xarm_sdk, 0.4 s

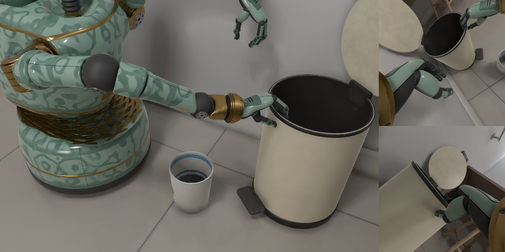R 581 60 324, 52 36 -77, 57 53 63, 2, tips 10 30 103, 18 43 102, 3 47 105. L 424 230 421, -28 -2 -96, -96 -7 28, 30, tips 13 -18 105, 18 -60 106, 4 -61 105. Camera 710 -597 839, -37 67 -64, 88 48 0
right.set_servo_cartesian([581.5, 60.3, 324.3, 140.7, 4.3, 129.6])
right.set_gripper_position(23)
right.move_thumb(9.5, 30.1, 102.6)
right.move_index(17.8, 42.8, 102.2)
right.move_middle(3.2, 46.8, 104.6)
left.set_servo_cartesian([423.6, 230.2, 421.2, 164.0, 0.0, -85.8])
left.set_gripper_position(314)
left.move_thumb(12.9, -18.2, 104.7)
left.move_index(17.5, -60.4, 105.5)
left.move_middle(3.6, -60.8, 105.0)

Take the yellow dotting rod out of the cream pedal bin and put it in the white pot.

right.set_servo_cartesian([526.8, 77.1, 338.0, 145.8, 0.2, 123.6])
right.set_gripper_position(0)
right.move_thumb(17.0, 61.0, 84.6)
right.move_index(16.3, 28.8, 94.0)
right.move_middle(4.2, 36.9, 98.6)
left.set_servo_cartesian([422.6, 230.8, 422.0, 164.1, 0.0, -85.8])
left.set_gripper_position(318)
left.move_thumb(13.0, -18.8, 104.8)
left.move_index(17.5, -60.6, 105.6)
left.move_middle(3.6, -61.3, 105.7)
